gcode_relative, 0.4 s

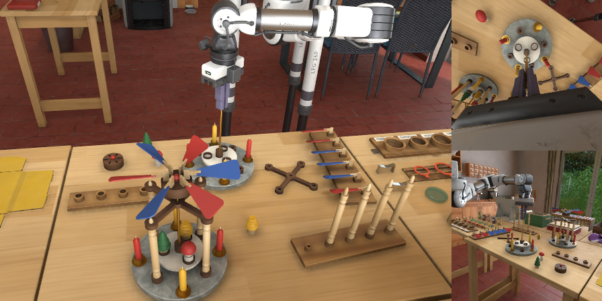R 587 -185 217, 0 0 -100, -77 64 0, 5. Base. Camera 1451 -190 703, -80 2 -59, -1 100 5

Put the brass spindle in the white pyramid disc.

G91 G1 X0.3 Y0.5 Z-10.1 A0.0 B0.0 C0.0 S0.0
